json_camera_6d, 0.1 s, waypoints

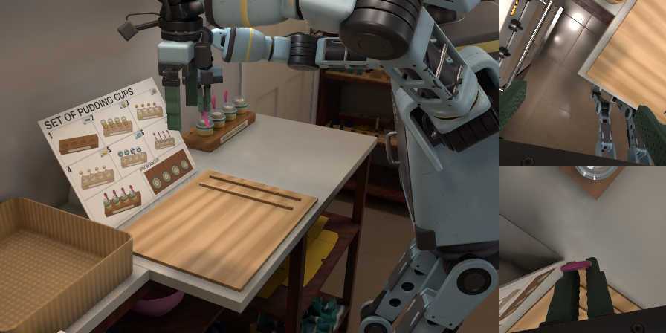R -136 -174 1604, 3 95 32, 89 -17 42, 9. L -111 -95 904, -2 90 43, 13 -42 90, 110. Base. Camera 1560, 2 -90 -43
{"right": {"position": [-0.136, -0.174, 1.604], "rotation": [-0.449, -0.277, 0.850, 0.893, -0.169, 0.417], "gripper": 0.009}, "left": {"position": [-0.111, -0.095, 0.904], "rotation": [-0.991, -0.075, 0.111, 0.132, -0.421, 0.897], "gripper": 0.110}, "base": [0.000, 0.000, 0.000]}

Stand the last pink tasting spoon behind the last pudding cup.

{"right": {"position": [-0.146, -0.196, 1.627], "rotation": [-0.588, -0.398, 0.704, 0.807, -0.225, 0.547], "gripper": 0.000}, "left": {"position": [-0.110, -0.095, 0.904], "rotation": [-0.991, -0.076, 0.109, 0.131, -0.422, 0.897], "gripper": 0.110}, "base": [0.000, 0.000, -0.001]}
